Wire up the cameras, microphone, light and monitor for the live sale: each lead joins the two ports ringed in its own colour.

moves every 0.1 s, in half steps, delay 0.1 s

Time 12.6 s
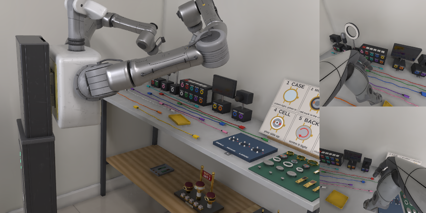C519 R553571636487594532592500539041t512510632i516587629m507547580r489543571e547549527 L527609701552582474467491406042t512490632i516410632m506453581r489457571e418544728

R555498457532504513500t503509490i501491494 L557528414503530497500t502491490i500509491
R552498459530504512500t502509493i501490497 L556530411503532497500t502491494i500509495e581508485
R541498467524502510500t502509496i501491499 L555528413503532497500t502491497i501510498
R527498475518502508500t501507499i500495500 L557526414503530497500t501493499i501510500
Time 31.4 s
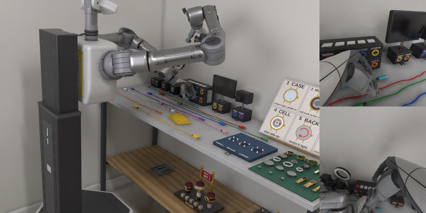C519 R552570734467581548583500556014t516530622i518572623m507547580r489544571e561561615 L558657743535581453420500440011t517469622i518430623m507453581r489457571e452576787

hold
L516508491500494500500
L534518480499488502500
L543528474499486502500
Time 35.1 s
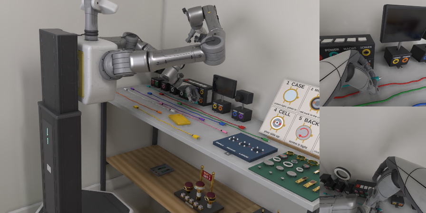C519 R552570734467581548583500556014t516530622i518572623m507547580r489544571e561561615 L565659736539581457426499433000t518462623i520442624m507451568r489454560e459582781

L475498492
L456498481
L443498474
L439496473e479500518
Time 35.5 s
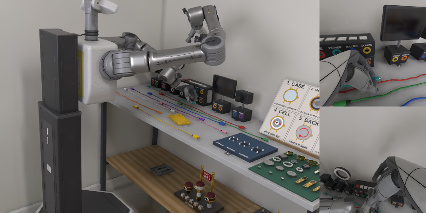C519 R552570734467581548583500556014t516530622i518572623m507547580r489544571e561561615 L560660734539581457426500433000t518462623i520442624m507451567r489454560e455582784

L439498473e480500516
L439500473
L439500473
L440500471500500500500
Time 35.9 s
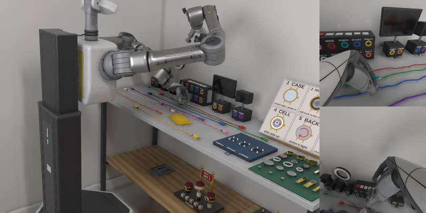C519 R552570734467581548583500556014t516530622i518572623m507547580r489544571e561561615 L546659728539581457426500433000t518462623i520442624m507451567r489454560e450583788

L447506476
L456518479
L474528489
L491530497
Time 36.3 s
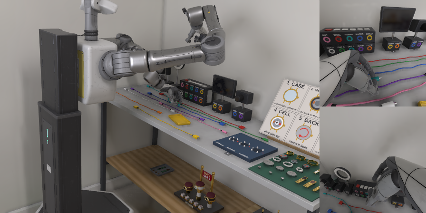C519 R552570734467581548583500556014t516530622i518572623m507547580r489544571e561561615 L537662724540581457426500432000t518462623i520442624m507451567r489454560e448587790

L496520499
L498506499
hold
Lt501488495
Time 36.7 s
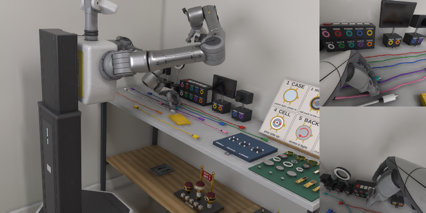C519 R552570734467581548583500556014t516530622i518572623m507547580r489544571e561561615 L537665724539581457426500432000t518462623i520441624m507451567r489454560e448589789

hold
Lt501488495
L498502499t500494497i500504496m500501503r500501502
Lt499504499i499492499m500502508r500501506
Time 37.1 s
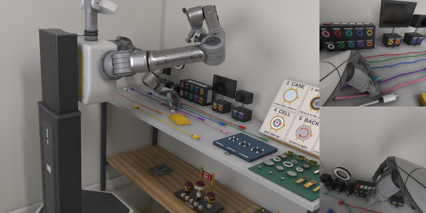C519 R552570734467581548583500556014t516530622i518572623m507547580r489544571e561561615 L537665724539581457426500432000t518462623i520441624m507451568r489454560e448590789

L498502499t498511500i498484500m499501507r500501508
Lt498513501i498484501m499500509r500500507
Lt498513501r500501505
Lt498512501i499497500m500500504r500502503
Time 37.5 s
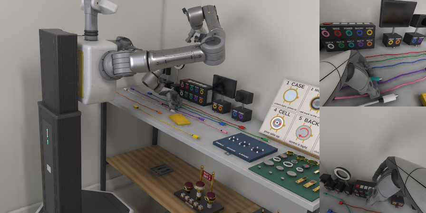C519 R552570734467581548583500556014t516530622i518572623m507547580r489544571e561561615 L537666724539581457426500432013t517469621i518425624m506453578r489455569e448590789

L496490499t498510501r500501502
L496478499t498509502
L498464499t499503501e502468501
L498456499t501496500
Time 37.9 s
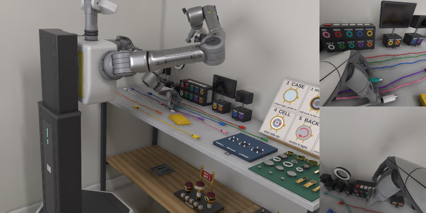C519 R552570734467581548583500556014t516530622i518572623m507547580r489544571e561561615 L537663724539581457426500432025t515480622i517424624m507453580r489456571e448586790

L498456499
L498462499t501495500
L498476499
L498490499t500499500
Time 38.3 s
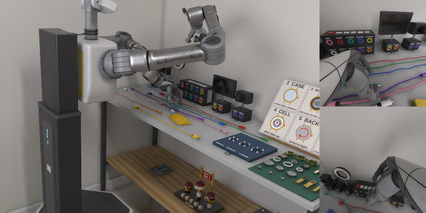C519 R552570734467581548583500556014t516530622i518572623m507547580r489544571e561560615 L537655724539581457426500432020t516475622i517424624m507453580r489456571e447581790

hold
hold
L495504502500508500500t500498500i500502500
L492512504502518501500t501495500i501505500
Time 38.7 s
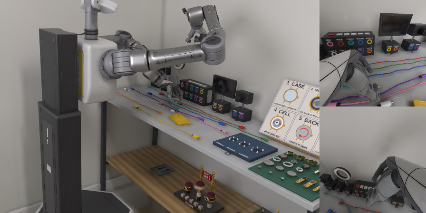C519 R552570734467581548583500556014t516530622i518572623m507547580r489544571e561560615 L537655724538581456425500434019t516474622i517424624m507453580r489456571e447580790

L491518508500524500500
L492520510500526500500t500498500i500502500
L490516509500524500500t500495499i500505499m500500499r500500498
L492510506501518498500t500499500i500501500m500500501r500501500
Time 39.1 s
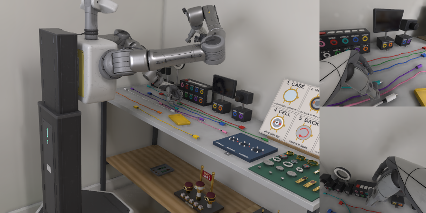C519 R552570734467581548583500556014t516530622i518572623m507547580r489544571e561560615 L535659726529582450414500450010t517468622i518430623m507453579r489456570e444579792

L495506502500510500500t501495499i501505499m500500499r500500499
L497502501t500501500i500500501m500500501r500500501
hold
Li500498500
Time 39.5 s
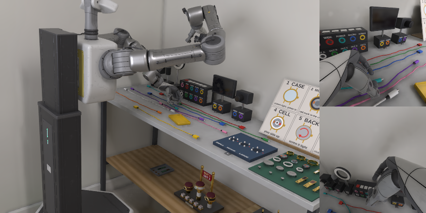C519 R552570734467581548583500556014t516530622i518572623m507547580r489544571e561560615 L535660726527582449412500452010t517468622i518430624m507453580r489457571e444578792

L498500499i500500499
L501512496
L505524491499498497500
L503528492
L499526496
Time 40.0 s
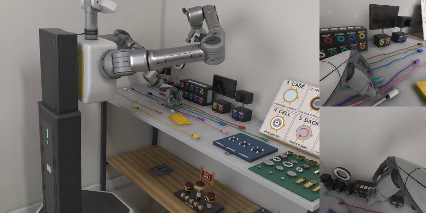C519 R552570734467581548583500556014t516530622i518572623m507547580r489544571e561560615 L536664725528581449413500451010t517468622i518430623m507453580r489457571e444583792

L498516499
L498504499
Lt500500501
hold
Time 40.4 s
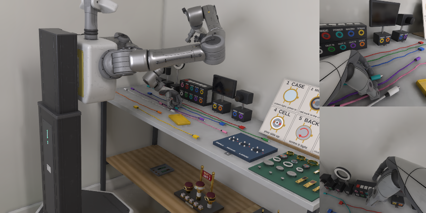C519 R551570733467581548583500556014t516530622i518572623m507547580r489544571e561560615 L536666725529581449413500451010t517468621i518430623m507453580r489457571e444585792

hold
Lt500500502
hold
Lt500498501i500503501
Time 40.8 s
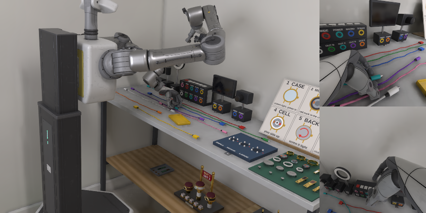C519 R552570734467581548583500556014t516530622i518572623m507547580r489544571e561560615 L536666725529581449413500451010t517468622i518430623m507453580r489457571e444584792

Lt501496500i500504500
Lt501495500i500505500
Lt500501500i501505500
Lt500502500i501505500
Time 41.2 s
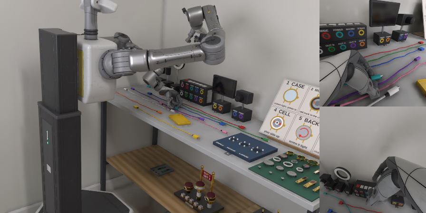C519 R552570734467581548583500556014t516530622i518572623m507547580r489544571e561560615 L535666725528581449413500451005t517465622i518434624m507453580r489457571e444584792

Li501505500
Li500505500
Lt500502501i500505500
Li500505500
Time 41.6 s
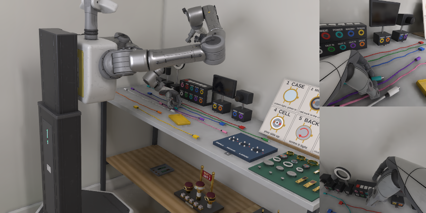C519 R552570734467581548583500556014t516530622i518572623m507547580r489544571e561560615 L536666725529581449413500451004t517467621i519440624m507453580r489457571e445585792

Li501505499
Li501505499
Lt500499500i501503498
Lt500494499i501506496m500500497r500500497
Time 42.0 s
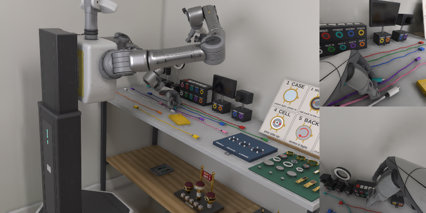C519 R552570734467581548583500556014t516530622i518572623m507547580r489544571e561560615 L536666725529581449413500451002t517467621i520444624m507453580r489457571e445585792

Lt501490498i502510494
L497498501t501490498m500500496r500500497
L497492501t501491498m500500497r500500497
L498486499t501490498m500500497r500500497
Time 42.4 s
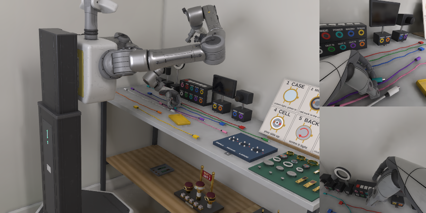C519 R552570734467581548583500556014t516530622i518572623m507547580r489544571e561560615 L536665725529581449413500451000t517466622i523446623m507453576r489456567e444584792

L498478499t500493499i498506497m500500497r500500497
L498472499t500496499i497504498m500500497r500499497
Re499502504 L498468499t500497499m500500497r500499497e505468498
L496474499m500500497
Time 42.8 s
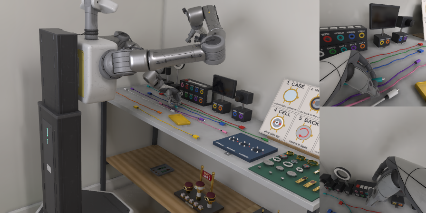C519 R552570734467581548583500556014t516530622i518572623m507547580r489544571e561560614 L536660725529581449413500451001t517466622i520445624m507453572r489456563e444580792

Lm500499498r500499498
hold
hold
L500492506500492500500t500494498i501506496r500500501
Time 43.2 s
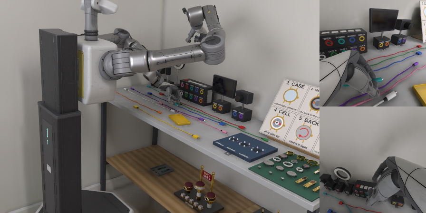C519 R552570734467581548583500556014t516530622i518572623m507547580r489544571e561560614 L536659725529581449413500451001t517466622i520445624m507452570r489455562e444578792

L501484511502482501500t500489496i502511493
L501476515502472501500t501483494i503516490r500499500
L501474517502468501500t501481493i503517488m500499499r500499499
L502474520501466503500t501482493m500499498
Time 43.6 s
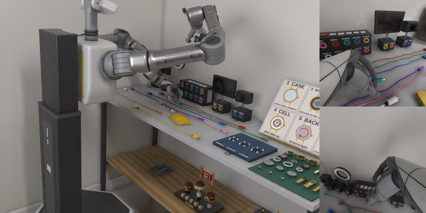C519 R552570734467581548583500556014t516530622i518572623m507547580r489544571e561560614 L537655728537582456423500437001t517466622i521445624m507452570r489454562e444579792

L502478520501466503500t502478491i504521485r500500499
L502482518504466501500t502474489i505524482
L503488516504464501500t503471486i507526478
L501492515501464503500t503467484i507529475
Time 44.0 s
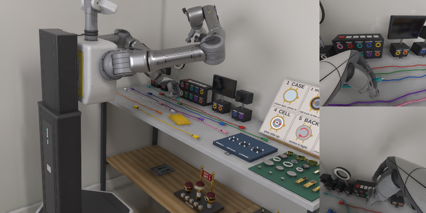C519 R552570734467581548583500556014t516530622i518572623m507547580r489544571e561560615 L538651733545583467441500419001t517466622i520445624m507451568r489454561e447579790

L501496515501464503500t504465481i508531471
L503498516501464503500t504465481r500499499
L503500516501464503500t504465481
L502500513501464503500t504465481
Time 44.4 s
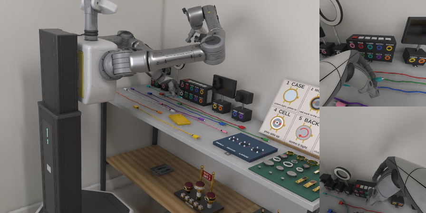C519 R552570734467581548583500556014t516530622i518572623m507547580r489544571e561560615 L539651736550584478461500408001t517465622i520445624m507451568r489453560e453581786

L502498513503462503500t504465481i508532470
L503498516503462503500t503466481
L503498516501464503500t503466481
L503498516501464503500t503466481
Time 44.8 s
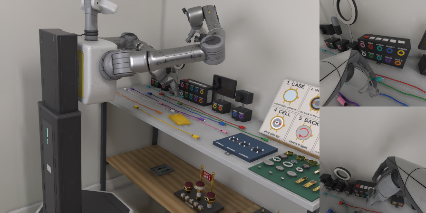C519 R552570733467581548583500556014t516530622i518572623m507547580r489544571e561560615 L540651741552585495490500400001t517464623i520444624m507451568r489453560e460583780

L503498516501464503500t502470484i507530474m500500499
L503498516501464503500t502476488i506526480m500500498r500500499
L504498514499464502500t501481491i505522484m500499498r500499498e531494470
L504498514499462502500t500485493i504518488r500500499e534482467
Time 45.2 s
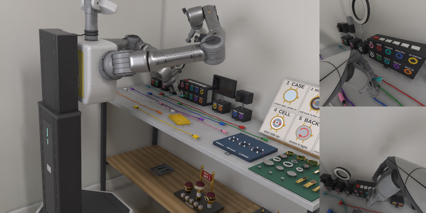C519 R552570734467581548583500556014t516530622i518572623m507547580r489544571e561560615 L541651744550586507514500401001t517465623i520445624m507451567r489453559e466583774

L503498516499462502500t500482492i504519486e533482465
L503498516501464503500t501478491i505522484m500501501r500500501e532484462
L503502516499466502500t500482493i504518487e529488465
L503504516499468502500t500482493e524486466
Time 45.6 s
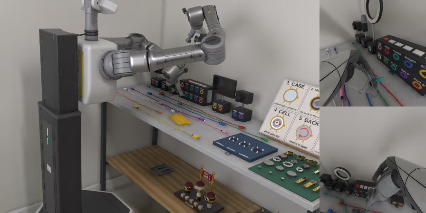C519 R552570733467581548583500556014t516530622i518572623m507547580r489544571e561560615 L542651748546587520539500408001t517466622i520445624m507451566r489453559e472579767

L503508516499470502500t500482492e524490466
L506512519499472502500t501478490i505521484e524502468
L511516523499474502500t500483493i504517488e523512470
L523520527499482502500t500482493i504518487
